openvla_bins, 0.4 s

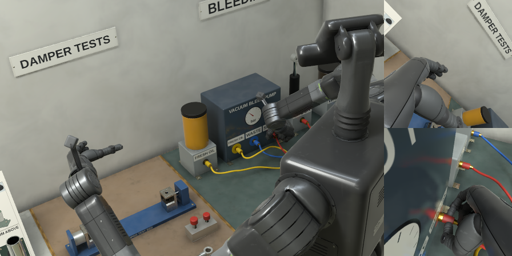R 300 35 1890, -28 57 77, 86 -22 47, 3, tips 15 35 106, 18 61 109, 6 45 63, -10 43 56, -22 42 51. L -236 49 1314, 50 -36 79, 85 1 -53, 96, tips 15 12 123, 21 -106 124, 4 -106 125, -13 -107 122, -28 -104 102. Base. Camera 1124, -8 -83 -54

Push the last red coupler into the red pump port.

130 119 115 128 128 128 33 128 121 128 128 135 127 128 127 131 128 127 130 128 127 129 128 128 128 128 128 128 255 128 128 128 128 128 128 128 128 128 128 128 128 128 128 128 128 128 128
